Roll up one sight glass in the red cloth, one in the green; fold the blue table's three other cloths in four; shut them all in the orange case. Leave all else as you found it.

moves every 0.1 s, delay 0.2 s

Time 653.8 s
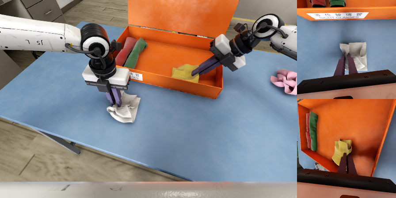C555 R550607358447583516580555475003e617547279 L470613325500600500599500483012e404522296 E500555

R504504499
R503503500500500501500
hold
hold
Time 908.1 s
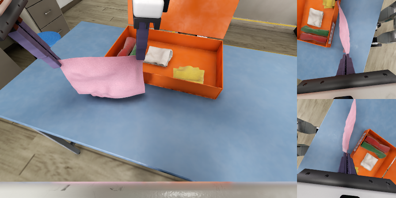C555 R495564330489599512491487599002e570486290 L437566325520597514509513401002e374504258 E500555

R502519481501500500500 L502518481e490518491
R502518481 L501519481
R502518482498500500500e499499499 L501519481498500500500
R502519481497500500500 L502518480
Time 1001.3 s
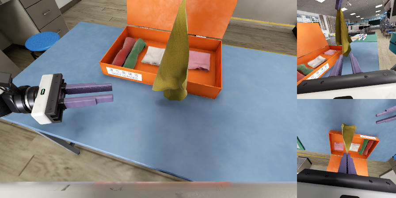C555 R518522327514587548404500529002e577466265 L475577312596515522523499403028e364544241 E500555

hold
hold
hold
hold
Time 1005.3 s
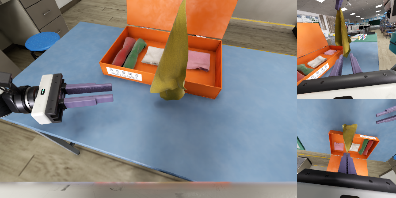C555 R518522327514587548404500529002e577466265 L475577312596515522523499403028e364544242 E500555

hold
hold
hold
hold
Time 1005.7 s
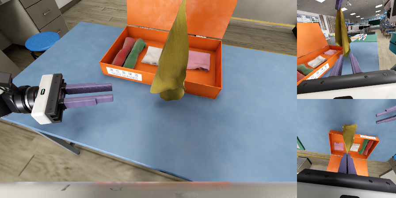C555 R518522327514587548404500529002e577466265 L475577312596515522523499403028e364544242 E500555

hold
hold
hold
hold
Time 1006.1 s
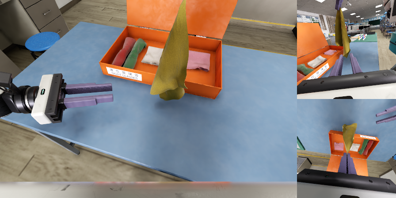C555 R518522327514587548404500529002e577466265 L475577312596515522523499403028e364544241 E500555

hold
hold
hold
hold
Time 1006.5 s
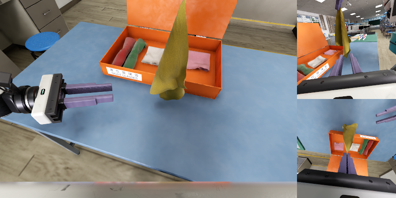C555 R518522327514587548404500529002e577466265 L475577312596515522523499403028e364544241 E500555

hold
hold
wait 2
R500500500500501500500
R501500500500502500500 L501500500
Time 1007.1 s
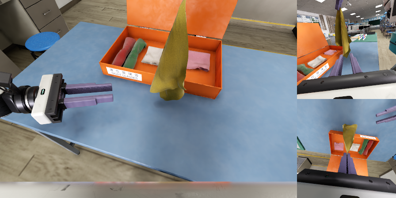C555 R518522327514587548404500529002e577466265 L475577312596515522523499403028e364544242 E500555

R501500500500504501500 L502499500500499500500
R502500499500507501500 L503499500500499501500
R502500499499509500500 L503499500
R502500499499511500500 L504498500
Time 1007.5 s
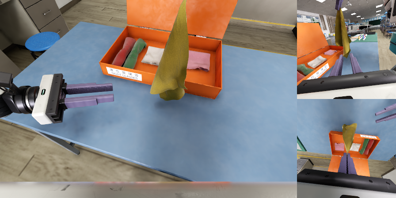C555 R518523327517587547406499535002e576465265 L475577312596515523524499403028e364544242 E500555

R502500499499513501500 L505498500500499501500
R503500499499514501500 L505498500
R504500499499515501500 L505499501500499501500
R503500499500515501500 L505499501500499501500
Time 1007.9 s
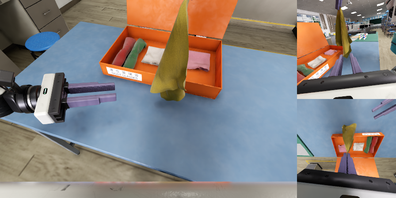C555 R519522326523588542413499549002e572465265 L477576312596516524524500403028e364544242 E500555

R503500498499515501500 L506498500
R503500498499514501500e487498499 L506498500500499501500
R503500498499514501500 L505499501
R503499498500515501500 L505498500499499501497
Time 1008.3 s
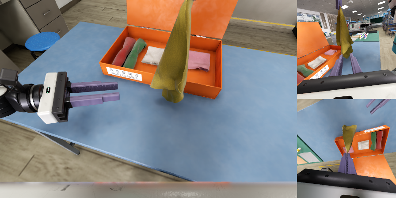C555 R521522326531589535426499568002e567465266 L479575312595517525526500403028e365544243 E500555

R502500498499515501500 L505498500500499501497
R502501498499515501500 L506498500500499501500
R502500498499515501500 L505499500
R503500498499514501500 L505498500500499501500
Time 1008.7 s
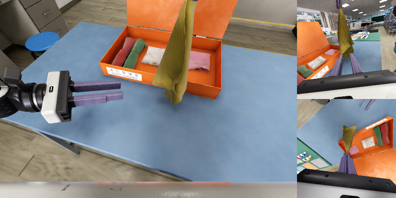C555 R522522325536590526443499582002e561465267 L482575312594519527527500404026e365544244 E500555

R503500498499514501500 L505498501500498501500
R502500498499515501500 L506498501
R502500498500515500500 L506498500
R503501498500514501500e492502501 L505499500500499501500
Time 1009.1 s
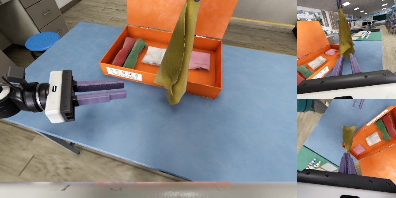C555 R523523324539590516463499593002e558466269 L484574313594520529529500404025e365544245 E500555

R503500498500514501500 L505499500
R503499498500515501500 L505498500499499501500
R503500498500515501500 L505498501499499501500
R503501498500514501500 L505498500
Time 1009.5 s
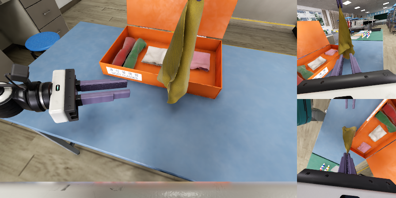C555 R524522323541591506487499599002e553467270 L487573313593522530530500405025e366544248 E500555

R502500499500508501500 L504499500
hold
hold
hold
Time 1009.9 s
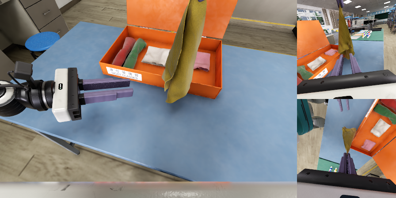C555 R525522323540592501500499600002e553468271 L488572313593522530531500405025e366543249 E500555

hold
R500500500500502500500
R502500498500507501500 L502500500500499501500
R503500497500512501500 L504499500499499502500
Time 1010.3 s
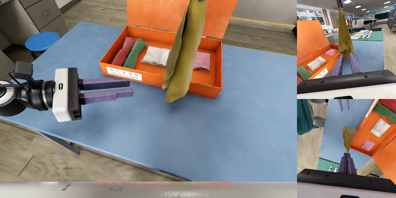C555 R525522323540592501500499600002e553468271 L488572313593522530531500405025e366544249 E500555

R503500498500515501500 L505498500
R502501499501515501500 L505498500500499501500
R503501498501515501500e499500501 L505498500
R503499497500515501500 L506498500500499501500
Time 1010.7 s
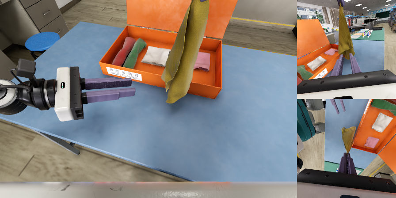C555 R526522322538592494518499598002e553469272 L490572313592524531532500405025e366542251 E500555

R502499498500514502500 L506499500499499501500
R502501499500514502500 L505498501499499501500
R503500498500515501500 L505498500500499501500
R503500498500515501500 L505498500500499501500
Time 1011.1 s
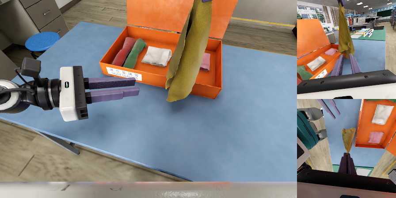C555 R527522321534593487539499592002e553469273 L492571313591526532533500406025e367539254 E500555

R502500499501513501500 L505499500500499501500
R502500499501512501500 L505499501500499501500
R502500499500510501500 L504499501
R501500499500508501500e506503505 L503499500499500501500
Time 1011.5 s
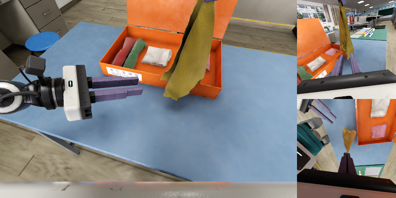C555 R529523320528594480559499580002e554470275 L495570313590527534535500406025e369532259 E500555

R500500500500505500500
R500500500500503500500
R500500499
hold
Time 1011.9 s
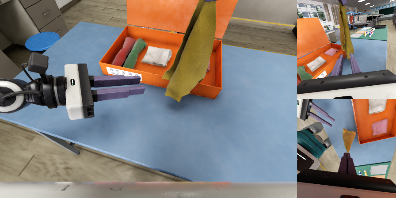C555 R529522320526594478566500575002e556471276 L496570313590528534535500406025e369529261 E500555

hold
hold
hold
hold
